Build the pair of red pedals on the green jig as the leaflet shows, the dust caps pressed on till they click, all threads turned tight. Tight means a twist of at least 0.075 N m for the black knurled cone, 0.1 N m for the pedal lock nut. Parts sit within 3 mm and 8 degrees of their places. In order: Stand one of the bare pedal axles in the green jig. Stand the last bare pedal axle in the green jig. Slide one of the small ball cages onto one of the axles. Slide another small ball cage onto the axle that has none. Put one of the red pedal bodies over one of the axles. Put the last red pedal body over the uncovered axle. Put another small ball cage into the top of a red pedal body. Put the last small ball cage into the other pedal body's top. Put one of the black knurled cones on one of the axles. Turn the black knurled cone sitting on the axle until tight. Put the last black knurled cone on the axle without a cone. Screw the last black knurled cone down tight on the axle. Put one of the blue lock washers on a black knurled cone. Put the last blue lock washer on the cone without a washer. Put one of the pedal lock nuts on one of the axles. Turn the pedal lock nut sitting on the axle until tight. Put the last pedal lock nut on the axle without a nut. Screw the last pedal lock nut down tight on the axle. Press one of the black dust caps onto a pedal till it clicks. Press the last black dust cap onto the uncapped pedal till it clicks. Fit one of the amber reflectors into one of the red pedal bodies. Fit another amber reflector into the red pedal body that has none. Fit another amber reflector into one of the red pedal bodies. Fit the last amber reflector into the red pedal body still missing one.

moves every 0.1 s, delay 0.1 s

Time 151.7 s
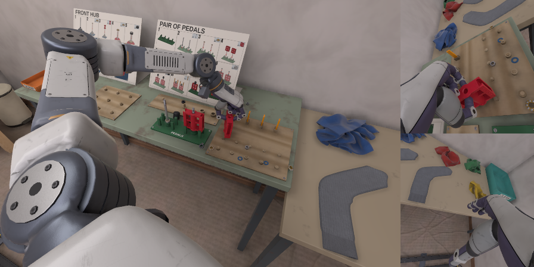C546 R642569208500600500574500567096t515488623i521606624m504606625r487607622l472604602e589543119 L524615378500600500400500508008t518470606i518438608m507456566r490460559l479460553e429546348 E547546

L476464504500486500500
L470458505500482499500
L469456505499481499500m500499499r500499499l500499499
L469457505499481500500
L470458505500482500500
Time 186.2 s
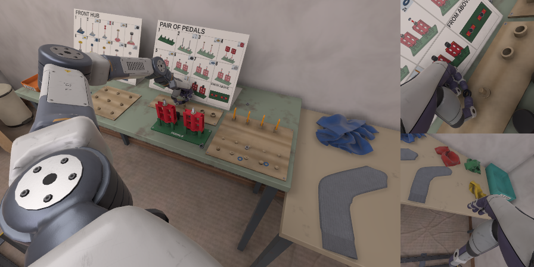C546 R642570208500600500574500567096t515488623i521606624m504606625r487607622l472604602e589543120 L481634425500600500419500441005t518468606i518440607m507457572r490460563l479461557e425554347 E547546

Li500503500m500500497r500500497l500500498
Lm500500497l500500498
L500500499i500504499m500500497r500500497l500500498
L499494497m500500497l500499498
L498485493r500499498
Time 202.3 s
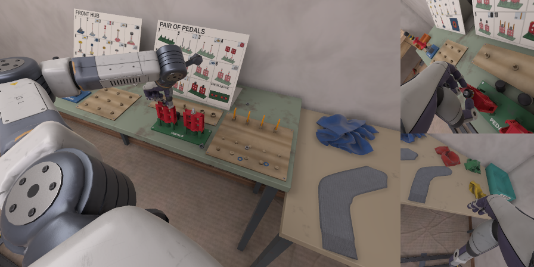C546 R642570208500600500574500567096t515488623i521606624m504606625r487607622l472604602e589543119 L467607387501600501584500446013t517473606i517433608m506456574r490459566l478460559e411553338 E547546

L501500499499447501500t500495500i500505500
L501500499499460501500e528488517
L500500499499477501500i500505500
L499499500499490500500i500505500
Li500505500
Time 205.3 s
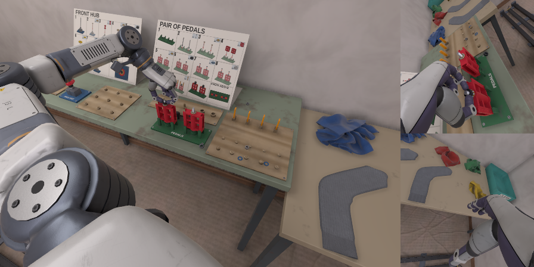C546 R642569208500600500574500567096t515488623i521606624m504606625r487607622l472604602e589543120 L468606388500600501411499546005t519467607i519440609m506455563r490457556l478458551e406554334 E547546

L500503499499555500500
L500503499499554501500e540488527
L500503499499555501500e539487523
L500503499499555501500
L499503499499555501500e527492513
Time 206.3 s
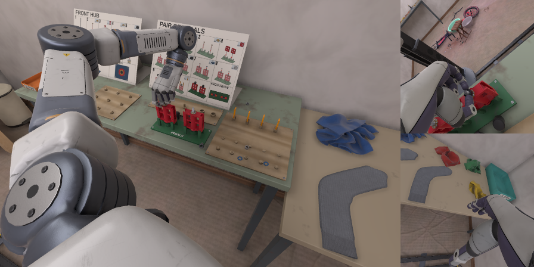C546 R642570208500600500574500567096t515488623i521606624m504606625r487607622l472604602e589543120 L468607387500600500555500584005t519467607i518440608m506455563r490457556l478458551e431545350 E547546

Lt500502500i500498500
L500502501500500500500t500505501i500496500
Lt499507502i500493500m500501502r500501502l500501501
Lt499506500i500494499m500501506r500501504l500502504
Lt499501499i500497499m500502507l501503504
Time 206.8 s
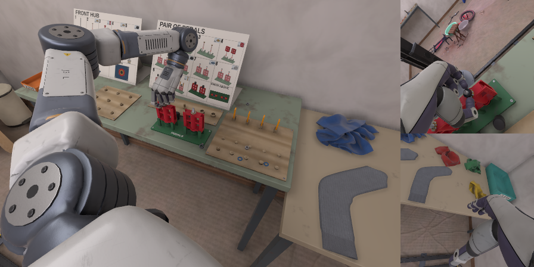C546 R642570208500600500574500567096t515488623i521606624m504606625r487607622l472604602e589543119 L468607387500600500556500583015t518474607i518433608m506456567r490458559l478460553e431545350 E547546

L500500499t499499499m500501507r500501506l501501505
L500500500500490500500i499501500m500500505
L500500501500469500500m500499504r500501505l500500503
L500501501500453500500e492503497
L500501501500447500500l500500502
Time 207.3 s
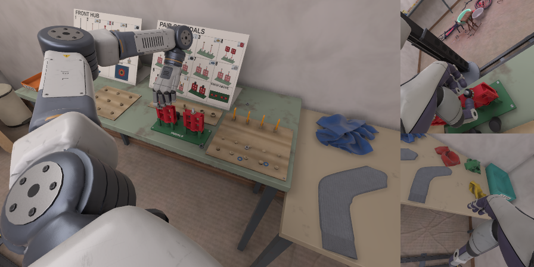C546 R642570208500600500574500567096t515488623i521606624m504606625r487607622l472604602e589543119 L468607387500600500511500599013t517473607i517433608m506456574r490460565l478461558e429546349 E547546

L501499501500446500500
L500499500500445500500r500500501l501500501
L499500501500445499500
L499500501500446499500
L499500501500447499500
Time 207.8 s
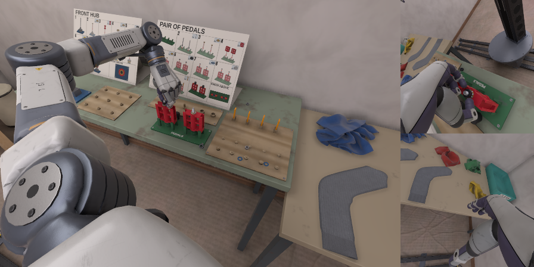C546 R642569208500600500574500567096t515488623i521606624m504606625r487607622l472604602e589543119 L469607388499600499423500563013t517473607i517433608m506456574r490460566l479461559e413552340 E547546

L500500500501447500500e462523465
L500499500501446500500
L500499500501446500500e469526462
L499500500501448500500
L499500500501450499500
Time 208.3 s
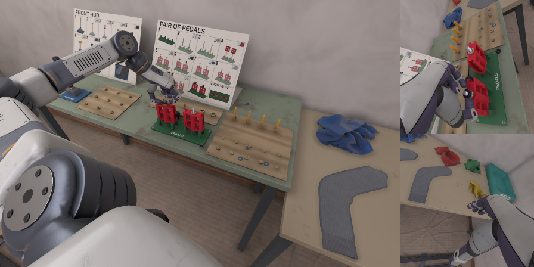C546 R642569208500600500574500567096t515488623i521606624m504606625r487607622l472604602e589543120 L468607388499600500402499481013t517473607i517433608m506456574r490460566l479461559e396563322 E547546

L499500500500452499500e485506476
L500499500500453500500
L500499500500455500500e495500492
L499500500500455500500e500503499
L499500500500453500500
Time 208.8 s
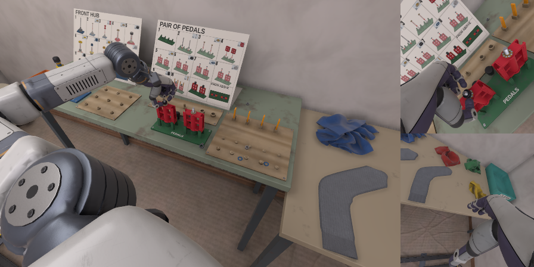C546 R642569208500600500574500567096t515488623i521606624m504606625r487607622l472604602e589543120 L467607388500600499457499410013t517473607i517433608m506456574r490460566l479461559e392564314 E547546

L500500500500451500500e511494518
L500500500500448500500
L500500500500446501500
L499501499500445501500
L500500499500445501500
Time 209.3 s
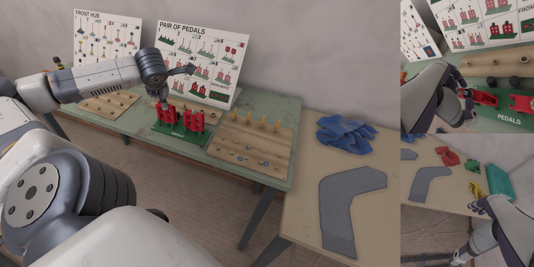C546 R642570208500600500574500567096t515488623i521606624m504606625r487607622l472604602e589543119 L467607387501600500549500413013t517473607i517433608m506456574r490460566l479461559e401558328 E547546

L500500499499445501500
L500500499499446501500
L500500499499445501500
L501500499499452501500t500495500i500505500
Re500501500 L501500499499469501500e522490513
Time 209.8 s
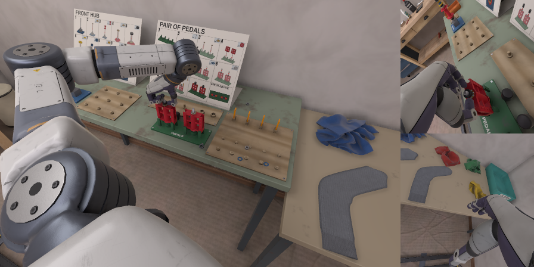C546 R642570208500600500574500567096t515488623i521606624m504606625r487607622l472604602e589543119 L468607387500600501599500485010t517471607i518436608m506456574r490460566l479461559e420550344 E547546

L500500500499485500500i500505500
L500499500499494500500i501505500
Li501505500
Lt501499498i501503498
Lt501489494i502511493m500500498r500500497l500500498
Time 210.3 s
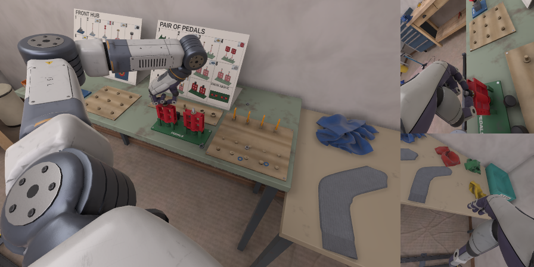C546 R642570208500600500574500567096t515488623i521606624m504606625r487607622l472604602e589543120 L468607387500600500600500493006t517469607i518440608m506456574r490460566l479461559e423548346 E547546

Lt503479488i504518487m500500497
L499500500500503500500t503477486i505521485m500500497r500500497l501500497
L499500500500520500500t503476486i505523484m500500497r500500497
L499501501500540499500t503475485m500500497r500500497l501499498
L499501501500551499500m500500497r500500497l501500498
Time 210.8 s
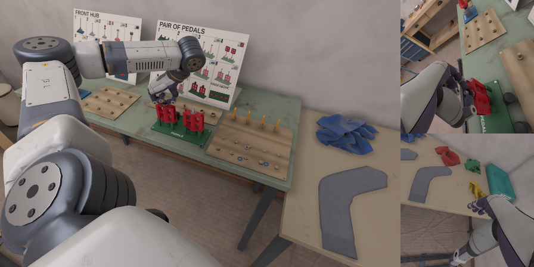C546 R642570208500600500574500567096t515488623i521606624m504606625r487607622l472604602e589543119 L467607387500600500594500465004t519467606i518440608m507456569r490460562l479461556e417550343 E547546

L499502501500554500500i505524483m500500497r500500497l500500498
L499502501500554500500e462523465
L500502501500555500500t502476484m500500497r500499497l500500498
L501503501501556500500
L500503501501555500500m500500497r500499498l500499498e471522460
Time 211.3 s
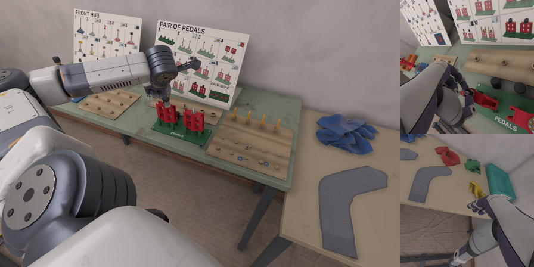C546 R642569208500600500574500567096t515488623i521606624m504606625r487607622l472604602e589543120 L468606388499600500512500401004t519467607i518440608m507456565r490459558l479460553e399560326 E547546

L500503501500554499500
L500503501500552499500e483501474
L500503501500549499500i505524482m500499499r500499499l500499499e488485484
L501503501500546499500
L501503501500544499500
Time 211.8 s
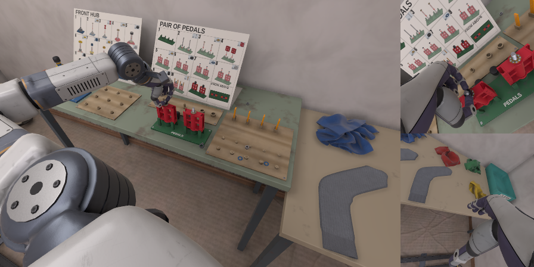C546 R642569208500600500574500567096t515488623i521606624m504606625r487607622l472604602e589543120 L468606388499600500430499428005t519467607i518440608m507455563r490458556l478459551e391560315 E547546

L501503501500544499500r499498499l500499500
L501503501500543500500
L501503500499547500500
L501503500499552500500
L501503500499555499500
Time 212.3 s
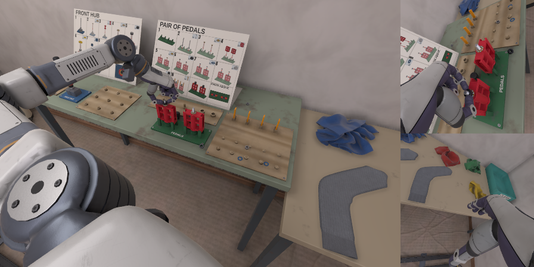C546 R642569208500600500574500567096t515488623i521606624m504606625r487607622l472604602e589543120 L468606388499600500400499496005t519467607i518440608m507455563r489457556l478458551e398558324 E547546

L501503500499555500500
L501503499499555500500
L501503499499555500500
L501503499499555500500
L500503499499555501500e540489526
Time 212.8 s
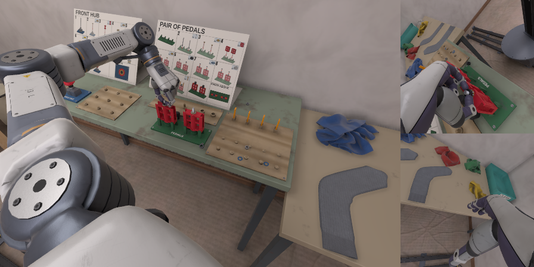C546 R642569208500600500574500567096t515488623i521606624m504606625r487607622l472604602e589543120 L469606388500600501442500581005t519467607i518440609m507455563r489457556l478458551e416551342 E547546

L500503499499555501500
L500503499499554501500e531489515
L499503499499554501500
L499502500500553501500e517490507
L499502500499541500500e511488504
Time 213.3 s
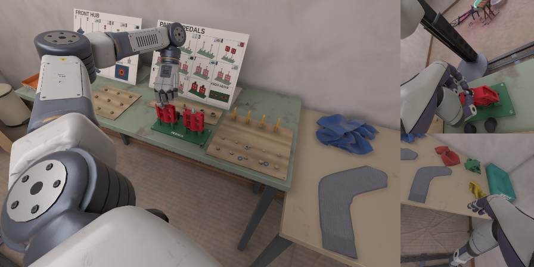C546 R642569208500600500574500567096t515488623i521606624m504606625r487607622l472604602e589543120 L468606387500600501535499593005t519467607i518440608m507455563r489457556l478458551e430546349 E547546

L499502500499525500500t501479488i504522485
L499502500500511501500t500491496i502510495
Lt500501500i500499500
Lt500503500i499497500
Lt500505501i499495500
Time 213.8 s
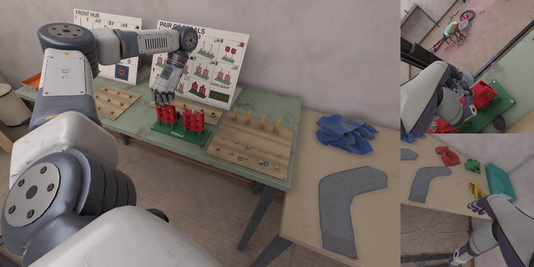C546 R642569208500600500574500567096t515488623i521606624m504606625r487607622l472604602e589543120 L468607387500600500556500583006t518468607i519439609m507455563r489457556l478458551e431544350 E547546

Lt500507500i499493499m500501504r500502504l501502502
Lt499504499i499495499m500501506r500501503l500501503
Lt499501499i499498499m500500506r500502507l501502505
L500500500500499500500m500500506r500500504l500501503
L501500500500482500500m500500506r500500504
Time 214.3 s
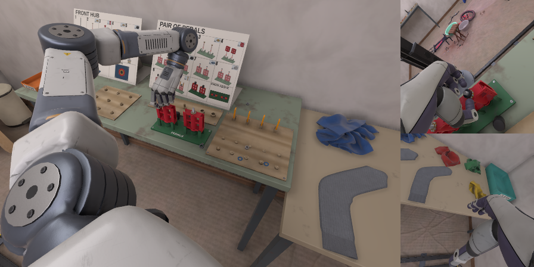C546 R642569208500600500574500567096t515488623i521606624m504606625r487607622l472604602e589543120 L468607387500600500555500583014t518474606i517433607m507456570r490459562l478460556e431544350 E547546

L501500501500461500500t500499500r500500502l501501503
L500500501500449500500r500500502
L500500501500446499500r500500502e480506491
L500500501500446499500l500500502
L500500501500447499500r500501501
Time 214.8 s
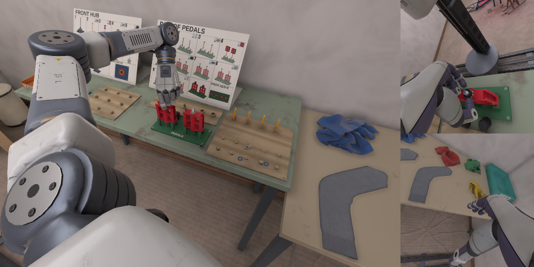C546 R642569208500600500574500567096t515488623i521606624m504606625r487607622l472604602e589543119 L469607387500600500473500596013t518473606i517433607m507456574r490459565l479461559e423548346 E547546

L499500501500447500500
L499500501500446500500r500501501
L500500500501446500500
L500499500501446499500e462525463
L499499500501447499500
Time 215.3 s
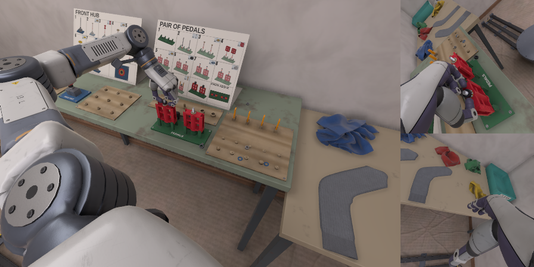C546 R642569208500600500574500567096t515488623i521606624m504606625r487607622l472604602e589543120 L468607388499600499402500521013t518472606i517433607m507456574r490460566l478461560e404557331 E547546

L500500500501447499500
L499500500500448500500e477516467
L499499500500451500500
L500499500501453500500
L500500499501454500500e491501485
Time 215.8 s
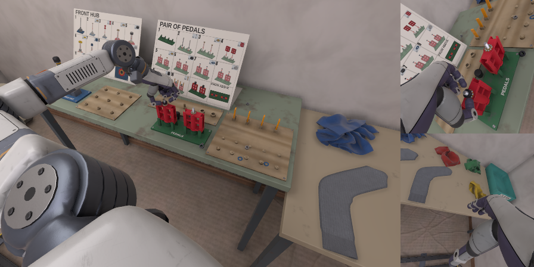C546 R642569208500600500574500567096t515488623i521606624m504606625r487607622l472604602e589543120 L468607388499600499418499443013t518473606i517433607m507456574r490460566l478461560e392563316 E547546

L500500499500454500500
L500500500500453500500e502503503
L499501500500453500500
L500499501501451500500
L499500500500447500500
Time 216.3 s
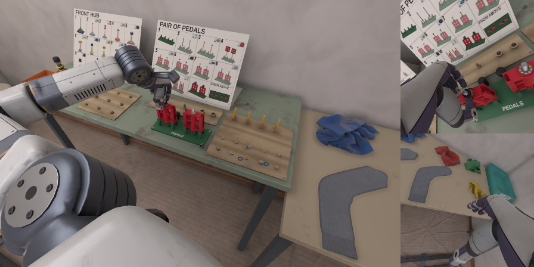C546 R642569208500600500574500567096t515488623i521606624m504606625r487607622l472604602e589543120 L468607388500600500500500400013t518473606i517433607m507456574r490460566l478461560e394562319 E547546

L500500500500446500500
L500500499500446501500
L500501499499445501500
L500501499499445501500
L500500499499446501500
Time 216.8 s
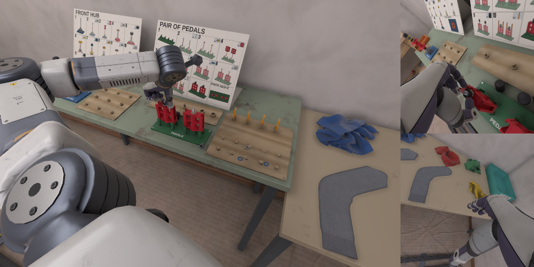C546 R642569208500600500574500567096t515488623i521606624m504606625r487607622l472604602e589543119 L467607387501600501583500445013t518473606i517433607m507456574r490460566l478461560e411553338 E547546

Re500500501 L501500499499447501500t500497500i500503500e537483526
L501500499499459501500t500495500i501505500
L500498500499475501500
L499500499499489500500i501505500
Li500505500
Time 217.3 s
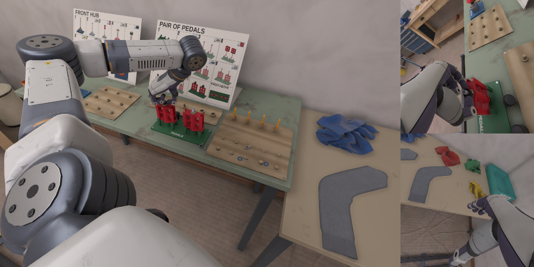C546 R642569208500600500574500567096t515488623i521606624m504606625r487607622l472604602e589543119 L467607387500600500600500493006t517468606i518438608m507456574r490460566l478461560e422548345 E547546

Lt500501499i500502499
Lt501491495i502510494m500500498r500500498l501500498
L501501500500502500500t503481489i504517488m500500497r500500497
L500500501500518500500t503477486i504520486m500500497l501499497
L499501501500539500500t503478487m500500497r500500497
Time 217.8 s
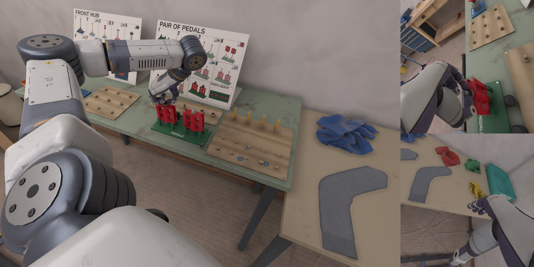C546 R642570208500600500574500567096t515488623i521606624m504606625r487607622l472604602e589543119 L467607387500600500597500476005t518467606i518440607m507456571r490460563l479461557e421548345 E547546

L498501500500551500500t502476485i505523485m500500497r500500497l501499497
L499501501500554500500m500500497
L500502502500555500500m500500497r500500497l500500498
L500502501500554500500i505523483m500500497l500500498e463524462
L500503501500554500500m500500497r500499497l500500498
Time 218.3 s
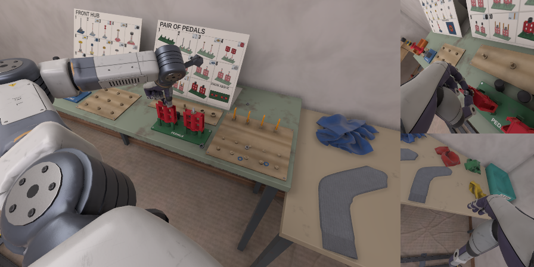C546 R642569208500600500574500567096t515488623i521606624m504606625r487607622l472604602e589543120 L467607388500600500543500410004t518467606i518440608m507456567r490460560l479460554e402557330 E547546

L500503501500554499500e471524460
L500503501500554499500m500499497r500499498l500499498
L500503501500553499500e483504473
L500503501500550500500e488486484
L501503501500546500500r500499499l500499499e494482494
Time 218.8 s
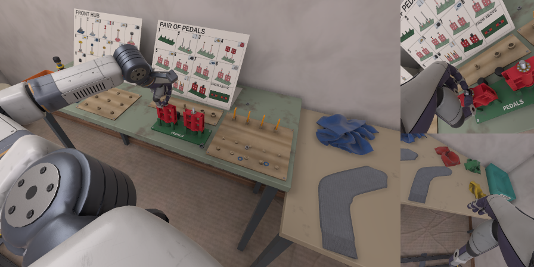C546 R642569208500600500574500567096t515488623i521606624m504606625r487607622l472604602e589543120 L468606388499600500444499417005t518467606i518439608m507455563r490459557l478459552e392561315 E547546

L501503501500544499500
L501503501499543499500
L501503501499544499500r500499499
L501503500499547500500
L501503500499551500500
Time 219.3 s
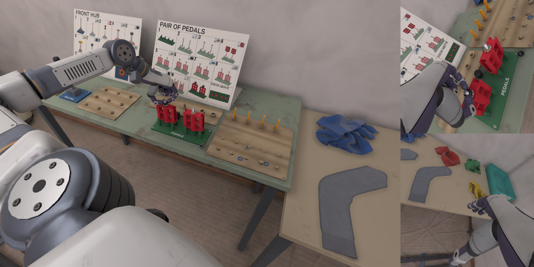C546 R642569208500600500574500567096t515488623i521606624m504606625r487607622l472604602e589543120 L468607388499600500403499476004t518467606i518439608m507455563r490457556l478458551e395558321 E547546

L501503500499554500500
L501503500499555499500
L501503499499555500500
L501503499499554500500
L501503499499555500500
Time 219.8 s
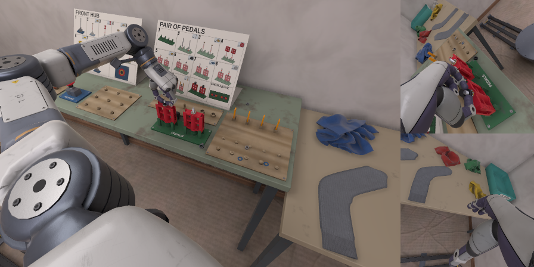C546 R642570208500600500574500567096t515488623i521606624m504606625r487607622l472604602e589543120 L468607388500600501433500574004t518467606i518439608m507455563r490457556l478458551e412553339 E547546

Re500500501 L501503499499554501500e539489527
L500503499500554501500
L499503499500555501500e531488516
L499503499499554501500
L499503500499554501500e519491508
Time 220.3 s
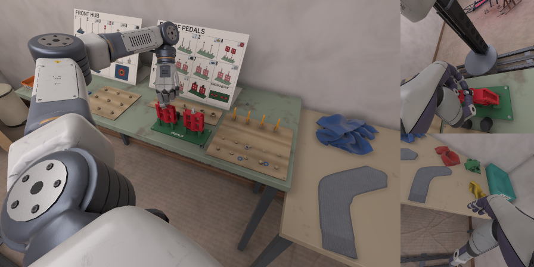C546 R642569208500600500574500567096t515488623i521606624m504606625r487607622l472604602e589543120 L468607387501600501516499599004t518467606i518439608m507455563r490457556l478458551e428547349 E547546

L499503500499542501500
L499502500499525501500t502479487i505522485e506493502
L500502500500512501500t501490495i502511494
Lt500501500i500499500
Lt500503500i500498500
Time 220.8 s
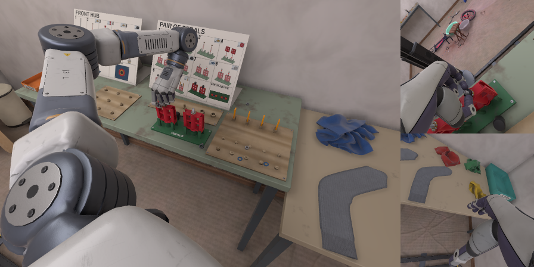C546 R642570208500600500574500567096t515488623i521606624m504606625r487607622l472604602e589543120 L468607387500600500556500583005t518467606i518439608m507455563r490457556l478458551e431545350 E547546

Lt500505500i500495500
Lt499506501i499494500m500501504r500502502l500501501
Lt499504500m500502507r500502506l501502505
L500500500i499498500m500502508r500500505l500501504
Lm500500506r500501503l501502504
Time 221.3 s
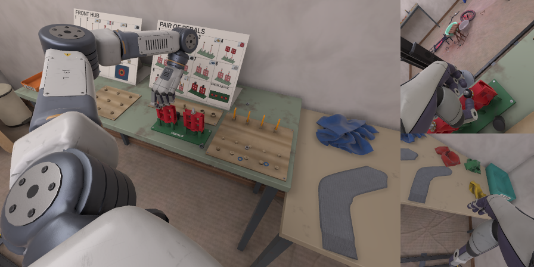C546 R642570208500600500574500567096t515488623i521606624m504606625r487607622l472604602e589543119 L468607387500600500556500583014t517473606i517433608m507457569r490459560l478460555e431545350 E547546

L500500500500485500500t500499500m500499504r500500502l501502503
L500500501500463500500m500499503l501501503
L500500501500449500500r500500502
L500500501500446499500r500500502e481505491
L500500501500446499500l500500502
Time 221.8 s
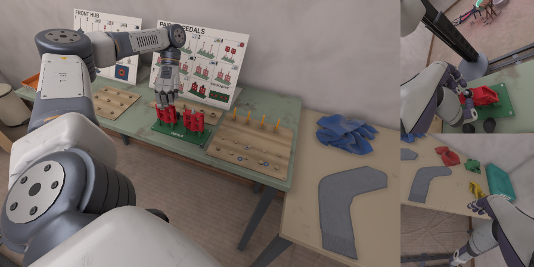C546 R642569208500600500574500567096t515488623i521606624m504606625r487607622l472604602e589543119 L468607387500600500495500600013t517473606i517433608m507456574r490459563l479461558e427547347 E547546

L500499501500446500500r500500502
L500499501500447500500
L500500501500447499500r500500502
L499500501501446499500
L499500500501446500500
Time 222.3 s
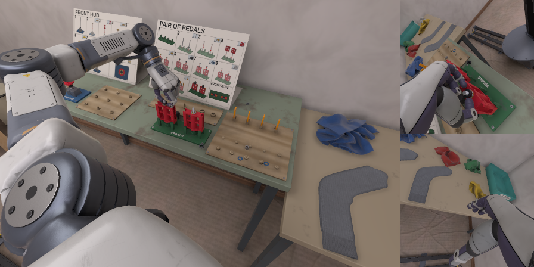C546 R642569208500600500574500567096t515488623i521606624m504606625r487607622l472604602e589543119 L468607388499600500409500542013t517472606i517433608m507456574r490459566l479461560e408554335 E547546

L499500500501446500500e466525463
L500500500500446500500
L500499500501448499500
L499499500501452500500e481510471
L499499500500453500500
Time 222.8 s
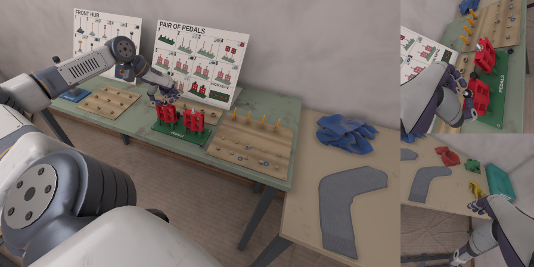C546 R642569208500600500574500567096t515488623i521606624m504606625r487607622l472604602e589543120 L468607388499600500408499460013t517472606i517433608m507456574r490459566l479461560e394563318 E547546

L500500500500453500500
L500500500500457500500t500495500i500505500e495497493
L500499500501468499500
L500499500501481499500i501505500
L500501500500491500500i501506500
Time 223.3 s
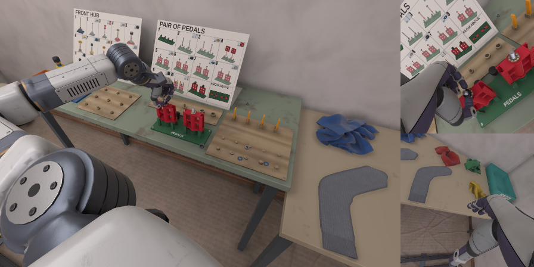C546 R642569208500600500574500567096t515488623i521606624m504606625r487607622l472604602e589543120 L468607388500600500453500412006t517468606i518438608m507456574r490459566l479461560e391562314 E547546

L500501500
Lt501499498i501504497r500500499l500500499
Lt502488493i502512492m500500498r500500497l500499498
Lt503479487i504519486m500500497l501500497
Lt503477486i505521485m500500497r500500497l501499497
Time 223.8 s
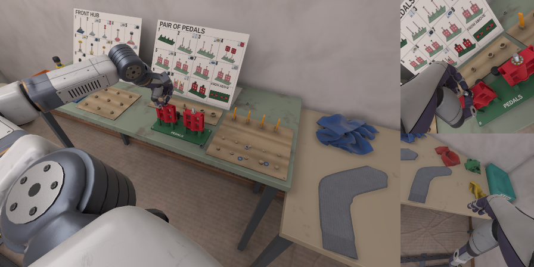C546 R642569208500600500574500567096t515488623i521606624m504606625r487607622l472604602e589543120 L468607388500600500453500412005t518468606i518440608m507456572r491459564l479461557e391562314 E547546

L500501500500508500500t502479488i504521487m500500497r499500497
L501501500500525500500t502483491i504517490m500500497l501500498e499495499
L500502501499538500500t501488494i503514493m500500497r500500497l500500498
L500502501500544500500t501485492i503516491m500500497l500500498
L501503501500546500500t501481489i503519488m500500497r500499497l500500498
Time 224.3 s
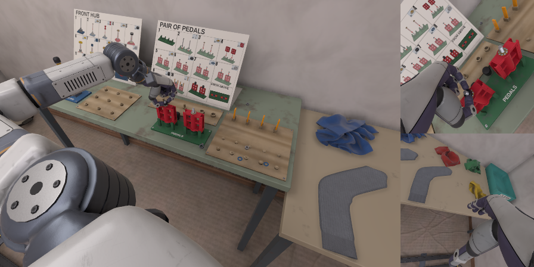C546 R642570208500600500574500567096t515488623i521606624m504606625r487607622l472604602e589543120 L468607388500600500418499442004t518467606i523440608m507456568r490459560l479460554e392561316 E547546

L501503500500547500500t502479487i500521486m500500497r500499497l500499498e514501521
L501503500500549500500t503477485i503523483m500500497l500499498
L501503500500550500500t503476484i505524482r500499498
L501503500499551500500m500499498l500499499
L501503500499550500500r499499499l500499499
